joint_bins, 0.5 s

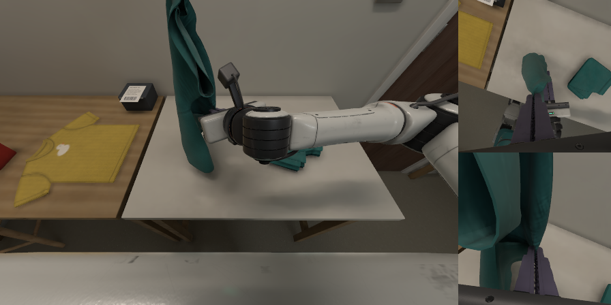R joints 79 23 -86 127 -156 83 79, 491 40 991, 78 35 -53, 41 -91 0, 3. L joints 139 8 -109 53 -45 111 -106, 464 81 1247, 0 0 -100, 48 -88 0, 3. Torso joints 332. Base. Head 0 54. Camera 143 0 1291, 58 0 -81, 0 -100 0

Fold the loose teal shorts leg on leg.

138 141 137 128 160 111 104 1 128 135 131 134 124 129 113 1 128 128 128 128 128 128
